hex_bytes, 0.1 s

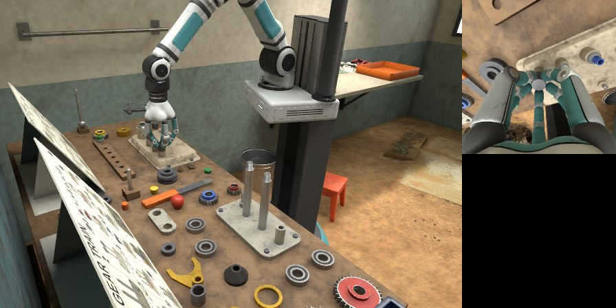R -223 487 1039, 0 100 0, 66 0 75, 25, tips 0 -20 147, 19 -7 146, 12 17 147, -12 17 147, -20 -7 146. Base. Camera 572, 2 45 89, 100 -4 0

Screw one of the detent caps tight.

7F68008007FE8005B4D538007F18018257F77FB80F8187F87E58187FE7E67F87F8800800800
